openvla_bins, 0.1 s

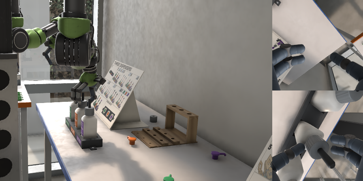R -224 63 1308, -23 96 -17, -42 -25 -87, 46, tips 0 -32 129, 12 31 131, -12 31 131. L -416 -131 1624, -5 98 20, -90 -13 41, 45, tips 0 32 130, 12 -31 131, -12 -31 131. Base. Camera 464, 5 -98 -20

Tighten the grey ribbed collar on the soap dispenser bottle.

129 129 128 129 124 128 74 128 128 128 128 128 128 128 128 128 128 128 128 128 128 128 91 128 128 128 128 128 128 128 128 128 128 128 128
